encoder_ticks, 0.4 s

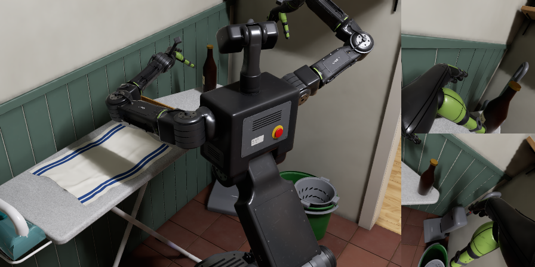R joints 20 106 17 102 105 -86 16, 373 -448 1198, 0 0 -100, 100 0 0, 96, tips 15 -12 123, 21 106 124, 4 106 125, -13 107 122, -28 104 102. L joints 83 17 -78 83 51 -31 93, 598 -143 1076, 4 -85 -53, -98 7 -18, 96, tips 15 12 123, 21 -106 124, 4 -106 125, -13 -107 122, -28 -104 102. Torso joints 385. Base. Camera -991 903 1947, 68 -48 -55, -58 -82 0
2273,3252,2236,3208,3238,1074,2230,96,15,-12,123,21,106,124,4,106,125,-13,107,122,-28,104,102,2988,2241,1157,2993,2632,1699,3103,96,15,12,123,21,-106,124,4,-106,125,-13,-107,122,-28,-104,102,385,0,0,2048

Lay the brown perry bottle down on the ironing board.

2272,3253,2236,3207,3238,1074,2229,96,15,-12,123,21,106,124,4,106,125,-13,107,122,-28,104,102,2963,2244,1170,2991,2675,1649,3155,96,15,12,123,21,-106,124,4,-106,125,-13,-107,122,-28,-104,102,385,0,0,2048
